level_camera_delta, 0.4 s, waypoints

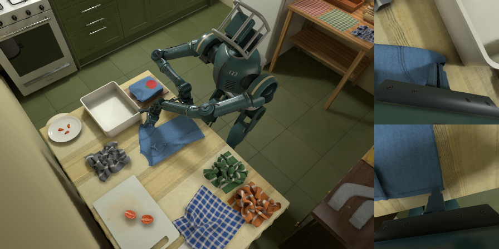R 2 1382 1078, 3 100 -4, -56 5 83, 0. L -251 1404 981, -48 87 -12, -10 9 99, 4. Base. Camera 2180, 1 82 58, 100 -1 0

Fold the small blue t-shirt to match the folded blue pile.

R496501504500500500540 L500504501501500500501 B500500500
